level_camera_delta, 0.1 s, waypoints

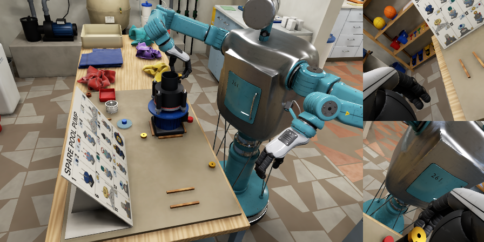R 24 483 991, -1 100 3, 100 1 7, 19, tips 16 30 124, 24 65 125, 7 63 125. L 292 522 504, 0 100 0, 84 0 55, 47, tips 15 -16 125, 24 -78 126, 7 -78 125. Base. Camera 735, 4 59 81, 100 -7 0

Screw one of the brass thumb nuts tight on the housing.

R500503500500500500486t501514496i499493498m500493497 L499500500500501500501t500501500i500501500 B500500500
